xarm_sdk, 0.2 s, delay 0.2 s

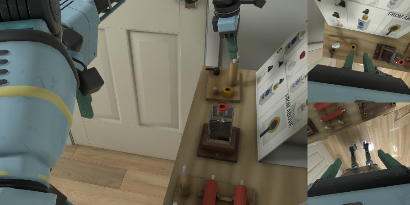R 296 -41 353, 0 0 -100, 0 -100 0, 110. L 454 538 193, 21 1 -98, 11 -99 1, 27. Base. Camera 573 -315 704, -32 70 -64, 93 37 -6
right.set_servo_cartesian([295.9, -41.1, 352.8, -180.0, -0.1, 0.0])
right.set_gripper_position(850)
left.set_servo_cartesian([453.9, 538.2, 192.5, 179.3, -11.9, 6.4])
left.set_gripper_position(210)
base.move(0.0, 0.0, 0.0)

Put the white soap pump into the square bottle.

right.set_servo_cartesian([296.0, -41.2, 352.8, -180.0, -0.1, 0.0])
left.set_servo_cartesian([450.2, 611.8, 196.8, 179.9, -10.8, 6.3])
base.move(-0.1, 0.0, 0.0)
